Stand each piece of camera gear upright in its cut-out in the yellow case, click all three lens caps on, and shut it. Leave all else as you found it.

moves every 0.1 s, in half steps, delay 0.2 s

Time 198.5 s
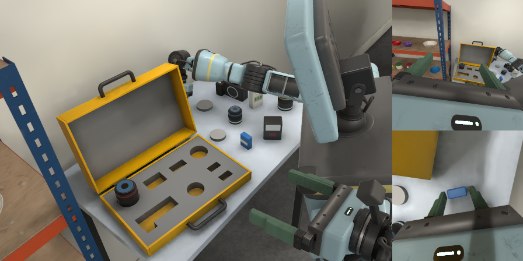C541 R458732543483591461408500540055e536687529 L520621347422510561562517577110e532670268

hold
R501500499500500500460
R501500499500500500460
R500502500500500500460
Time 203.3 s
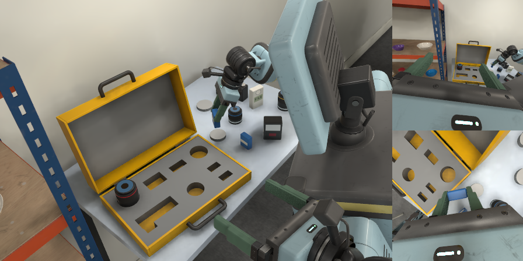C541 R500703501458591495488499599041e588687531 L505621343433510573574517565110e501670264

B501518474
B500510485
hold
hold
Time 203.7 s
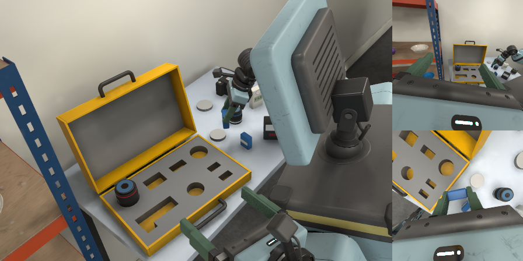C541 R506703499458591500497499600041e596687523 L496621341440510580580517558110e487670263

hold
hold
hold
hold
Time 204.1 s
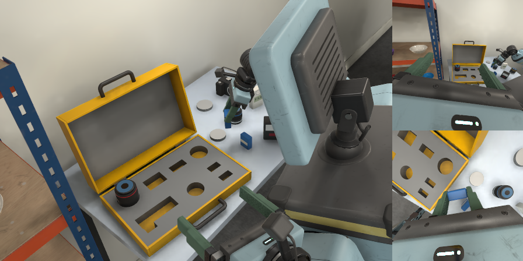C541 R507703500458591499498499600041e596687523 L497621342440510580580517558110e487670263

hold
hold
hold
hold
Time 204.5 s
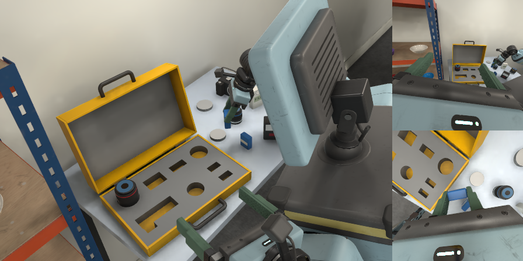C541 R507703500458591500498499600041e596687523 L496621342440510580580517558110e487670263

R499502496500504500500
R500504492500510500500
R499508484500518500500
R497510479500526500500
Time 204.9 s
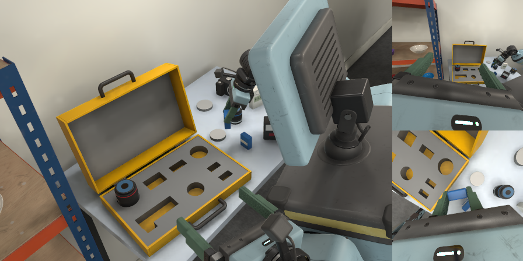C541 R507703499458591501501499600041e595687523 L496621342440510580580517558110e487670263

R496514472500534500500
R496516469500536500500
R498516469500536500500
R498516469500536500500
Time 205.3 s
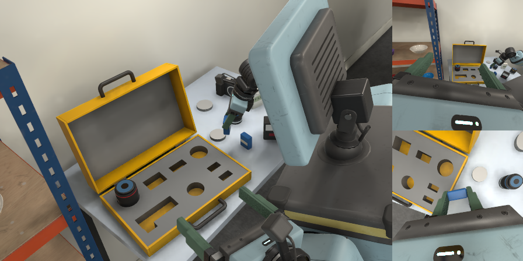C541 R506706493459591511524500597041e590690522 L496621342440510580580517558110e487670263

R497514467500538500500e459496494
R496514469500538500500e460480498
R497514470499536501500e461478496
R498516469497536500500e458486493
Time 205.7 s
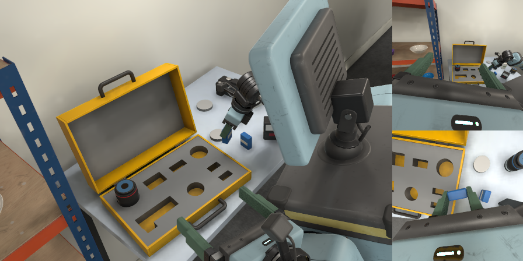C541 R506710486464591521550500586041e581689520 L496621342440510580580517558110e487670263

R498512472499532501500e459484491
R500512476500528500500e463482493
R501510480500522500500e472486493
R501506486500516500500e479488495
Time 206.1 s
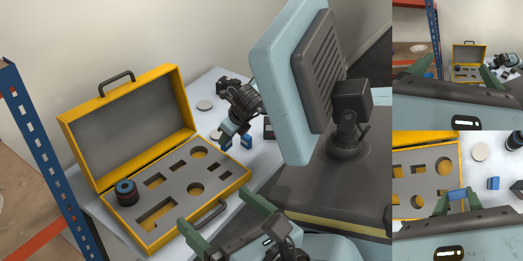C541 R505713480469591529570501572041e572686519 L496621342440510580580517558110e487670263

R499504493500510500500e489488497
R499504496e494488500
Re500486503
hold
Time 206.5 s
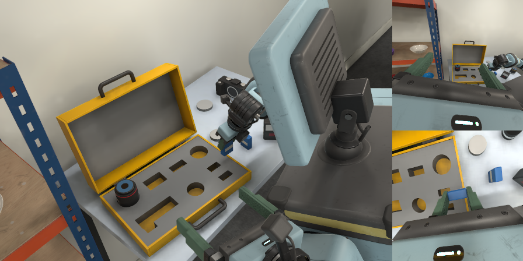C541 R505714478472591531575501566041e569683518 L496621342440510580580517558110e487670263

R500500500e503492503
hold
hold
hold
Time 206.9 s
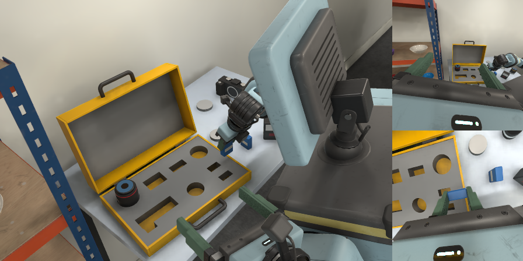C541 R505715478472591531575501566041e570681519 L496621342440510580580517558110e487670263

R499500490
R498500477500502500500e482486495
R495502456e464470490
R493504442e451462482
R491512437e447462478
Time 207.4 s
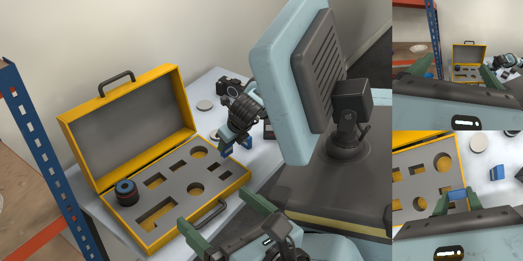C541 R505715475472591531576501565041e565678517 L496621342440510580580517558110e487670263

R492516444499500501500e456462478
R496522463e470472485
R499524482e483490491
R500518492
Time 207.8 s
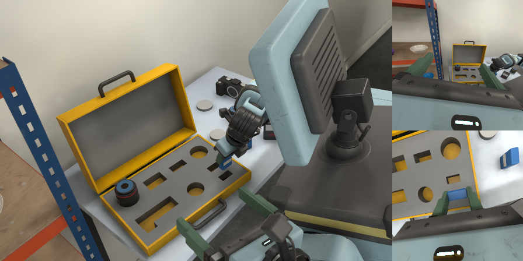C541 R503718462472591531576501565041e555671513 L496621342440510580580517558110e487670263

R500508497
R500504500
R500504500
hold
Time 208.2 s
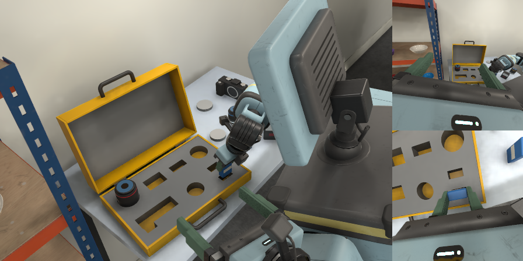C541 R503721461472591531576502565041e555671512 L496621342440510580580517558110e487670263

hold
hold
R500504500
R500508500501500499500
R500512500
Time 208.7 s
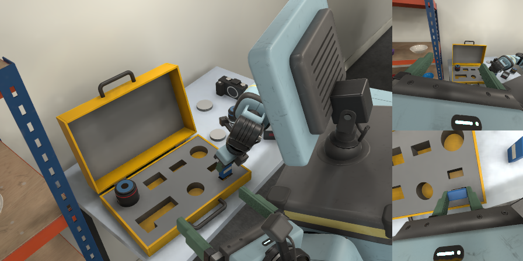C541 R503722461472591531576502565041e555672512 L496621342440510580580517558110e487670263

R500514500
R500518500
R500524500
R500526500
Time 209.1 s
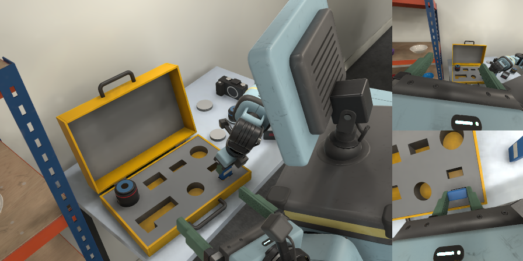C541 R503725461472591531576501565041e554674512 L496621342440510580580517558110e487670263

R500524500
R500518500
R500510500
hold
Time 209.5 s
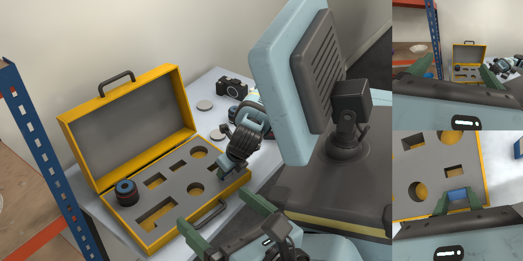C541 R503730461472591531576501565041e554677512 L496621342440510580580517558110e487670263

hold
R500502500500500500510
R500502500500500500509
hold
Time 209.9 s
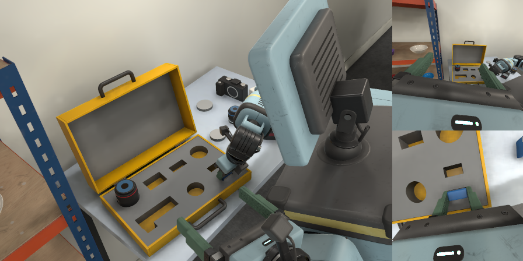C541 R503731461472591531576501565042e554677512 L496621342440510580580517558110e487670263

hold
R500492500
R500482500
R501464510
